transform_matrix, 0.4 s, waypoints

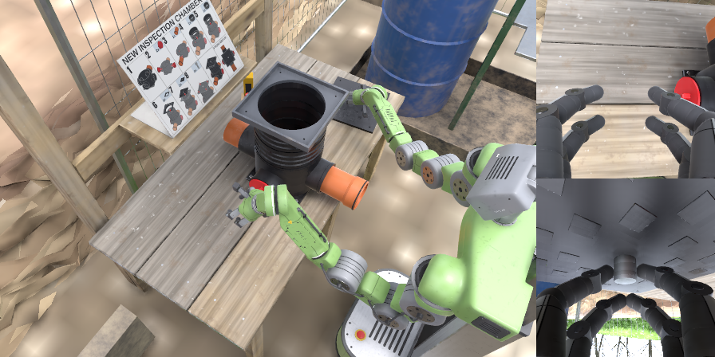R 657 -690 43, 48 -51 -71, 73 68 0, 22, tips 18 -19 146, 18 19 146, -18 7 147, -18 -6 147. L 663 200 310, 57 -8 -82, -3 -100 8, 45, tips 19 30 147, 18 -31 146, -18 -31 147, -18 31 147. Base. Camera 233 708 1474, 30 -46 -83, -84 -54 0
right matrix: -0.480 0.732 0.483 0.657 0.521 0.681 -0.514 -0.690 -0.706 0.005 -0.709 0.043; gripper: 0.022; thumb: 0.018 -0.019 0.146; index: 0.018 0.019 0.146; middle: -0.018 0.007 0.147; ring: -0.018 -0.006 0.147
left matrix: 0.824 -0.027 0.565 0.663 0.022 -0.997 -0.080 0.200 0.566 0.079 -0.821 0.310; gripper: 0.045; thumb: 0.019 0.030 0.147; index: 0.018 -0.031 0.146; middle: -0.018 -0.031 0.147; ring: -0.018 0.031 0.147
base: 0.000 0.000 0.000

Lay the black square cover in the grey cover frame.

right matrix: -0.480 0.732 0.483 0.657 0.522 0.681 -0.514 -0.690 -0.705 0.006 -0.709 0.045; gripper: 0.001; thumb: 0.018 0.019 0.122; index: 0.018 -0.033 0.108; middle: -0.018 -0.043 0.100; ring: -0.018 0.044 0.100
left matrix: 0.824 -0.027 0.566 0.663 0.022 -0.997 -0.080 0.200 0.566 0.079 -0.821 0.310; gripper: 0.046; index: 0.018 -0.031 0.147; middle: -0.018 -0.031 0.146
